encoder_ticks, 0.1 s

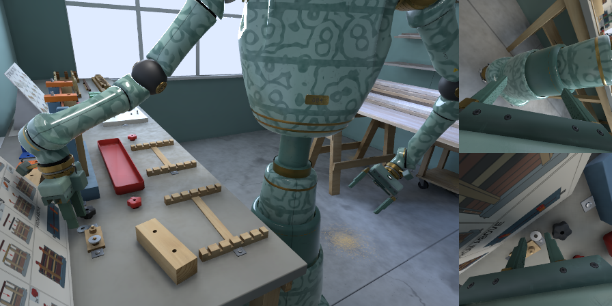R joints 5 36 19 57 70 -97 79, 287 -573 838, -1 13 -99, -100 -9 0, 36. L joints 1 46 -111 57 -112 -62 38, -7 276 739, 30 -72 -62, -45 -68 58, 110. Torso joints 500. Base. Camera 847 -232 1258, -92 2 -39, 1 100 4
2103,2462,2260,2691,2839,945,2947,36,2057,2567,786,2699,778,1346,2477,110,500,0,0,2048

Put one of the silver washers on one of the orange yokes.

2104,2458,2248,2689,2818,965,2932,36,2057,2567,786,2699,778,1346,2478,110,500,0,0,2048
